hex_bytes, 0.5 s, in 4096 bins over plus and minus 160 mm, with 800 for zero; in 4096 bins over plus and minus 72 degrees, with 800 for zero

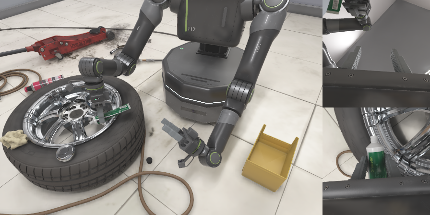R -268 591 583, 0 97 -26, -35 24 91, 38. L -8 547 491, -77 -58 28, 6 -50 -87, 64. Camera 868, -3 68 73, 100 4 0

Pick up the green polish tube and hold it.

41B36876B9336AD8E9B858007FF8018008008006C2
